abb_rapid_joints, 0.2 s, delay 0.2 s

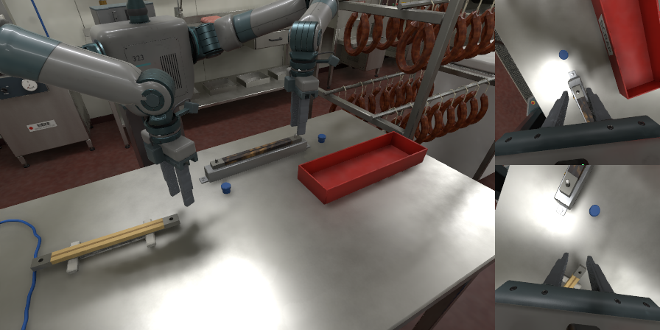R joints 121 30 -126 105 -68 66 -40, 593 -167 61, 0 0 -100, 98 21 0, 45. L joints 116 45 -112 110 -75 81 -54, 568 247 89, 0 0 -100, 92 -40 0, 45. Torso joints 630. Base. Camera 1088 -313 506, -66 46 -60, 60 80 -4
T_ROB_R: MoveAbsJ [121.1,29.5,-126.0,105.0,-67.6,65.9,-39.7], vmax, fine, tool0;
T_ROB_R: g_MoveTo 45.5;
T_ROB_L: MoveAbsJ [115.6,45.3,-112.1,110.0,-74.6,81.0,-53.7], vmax, fine, tool0;
T_ROB_L: g_MoveTo 44.9;
Set_torso [629.6];
Set_base [0.0,0.0,0.0];

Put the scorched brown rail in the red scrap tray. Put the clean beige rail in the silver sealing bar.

T_ROB_R: MoveAbsJ [121.1,43.3,-125.5,105.7,-72.0,72.3,-29.4], vmax, fine, tool0;
T_ROB_L: MoveAbsJ [115.5,33.3,-110.9,112.1,-72.7,76.5,-30.2], vmax, fine, tool0;
Set_base [0.1,0.0,0.0];
